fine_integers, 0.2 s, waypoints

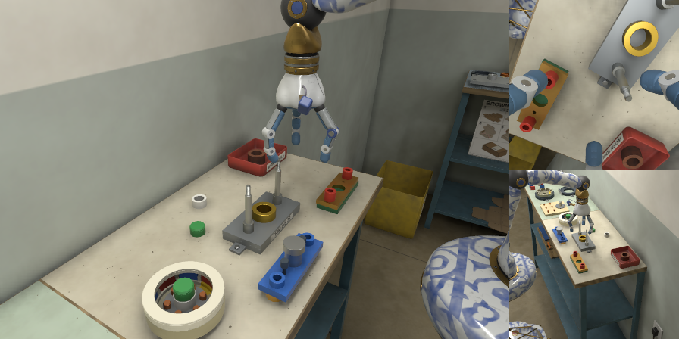R 497 41 147, -3 0 -100, 100 -1 -3, 91, tips 0 -54 147, 46 26 147, -46 27 147. Base. Camera 252 610 431, 46 -75 -47, -86 -52 0
49710,4091,14670,-22222,-21957,325,9109,0,-5387,14688,4639,2644,14671,-4623,2665,14666,0,0,0

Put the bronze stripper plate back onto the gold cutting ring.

47458,-872,14249,-22166,-21901,606,9151,0,-5342,14689,4600,2717,14683,-4685,2721,14728,0,-7,-1
